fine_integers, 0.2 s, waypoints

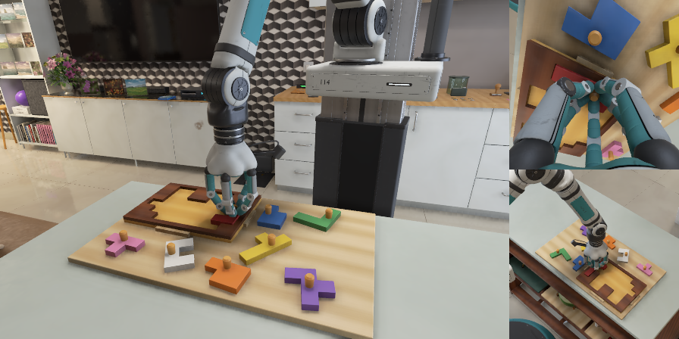R 527 -121 47, 0 0 -100, 96 -28 0, 12, tips 0 -14 147, 13 -4 147, 9 11 147, -9 11 147, -13 -4 146. Camera 1006 219 376, -79 -47 -38, -50 87 -3
52701,-12135,4701,25128,18827,-50,1176,0,-1380,14677,1340,-414,14668,851,1094,14681,-859,1102,14678,-1301,-416,14649

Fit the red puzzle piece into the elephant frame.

52695,-12126,4595,25129,18834,-55,1558,0,-1684,14613,1644,-515,14604,1055,1353,14605,-1010,1349,14611,-1620,-468,14581
